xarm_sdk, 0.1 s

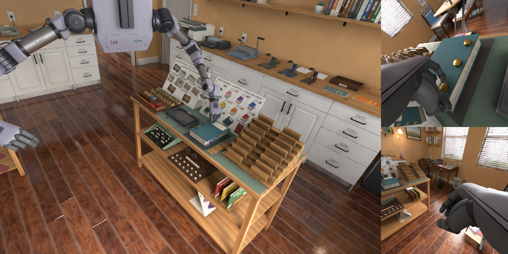R 420 -479 307, -19 49 -85, 81 57 15, 14, tips 15 32 125, 22 62 125, 5 61 126, -11 40 66, -27 37 60. L 255 491 51, 0 1 -100, -92 39 0, 7, tips 15 -30 108, 22 -60 109, 5 -45 63, -12 -42 56, -28 -40 51. Base. Camera 1257 -332 867, -69 45 -56, 50 86 8
right.set_servo_cartesian([419.6, -479.4, 307.3, 170.1, -30.4, 130.0])
right.set_gripper_position(124)
right.move_thumb(14.9, 32.3, 124.6)
right.move_index(21.8, 61.8, 125.4)
right.move_middle(5.0, 61.0, 125.6)
right.move_ring(-11.3, 40.3, 65.5)
right.move_little(-27.0, 37.4, 59.9)
left.set_servo_cartesian([255.2, 491.4, 51.1, 179.8, 0.8, -113.2])
left.set_gripper_position(65)
left.move_thumb(15.2, -29.8, 108.1)
left.move_index(22.0, -59.8, 109.1)
left.move_middle(5.0, -44.5, 63.0)
left.move_ring(-11.7, -42.3, 55.8)
left.move_little(-27.8, -40.2, 50.7)
base.move(0.0, 0.0, 0.0)

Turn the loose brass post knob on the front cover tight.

right.set_servo_cartesian([419.5, -478.9, 307.0, 170.1, -30.4, 130.0])
right.set_gripper_position(123)
right.move_thumb(14.9, 32.1, 124.7)
right.move_index(21.7, 62.2, 125.7)
right.move_ring(-11.5, 40.3, 65.6)
right.move_little(-27.0, 37.4, 60.0)
left.set_servo_cartesian([255.7, 492.1, 51.1, 179.8, 0.3, -132.7])
left.set_gripper_position(0)
left.move_thumb(17.3, -44.1, 101.9)
left.move_index(21.1, -45.5, 101.1)
left.move_middle(5.0, -44.6, 63.0)
left.move_ring(-11.6, -42.3, 55.7)
left.move_little(-27.3, -39.4, 51.2)
base.move(0.0, 0.3, 0.0)
